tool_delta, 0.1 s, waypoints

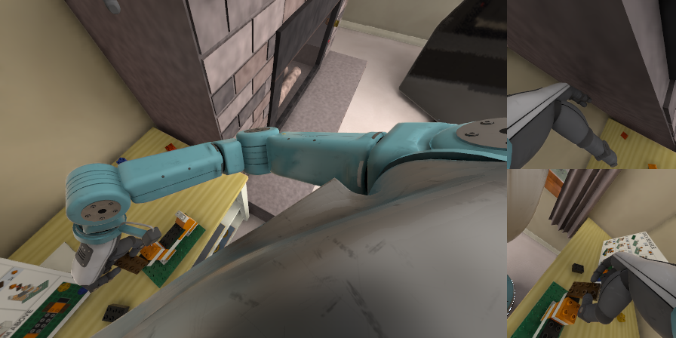R -281 429 -7, 0 100 0, -64 0 -77, 16, tips 16 25 107, 19 67 108, 6 45 62. L -215 92 342, 0 100 0, 53 0 -85, 96, tips 15 12 123, 21 -106 124, 4 -106 125. Base. Camera 1304, 0 88 47, 100 0 0

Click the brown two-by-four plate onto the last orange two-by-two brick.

R500503518500500498486t501514494i501486493m500499501 L500500500500500500500 B500500500
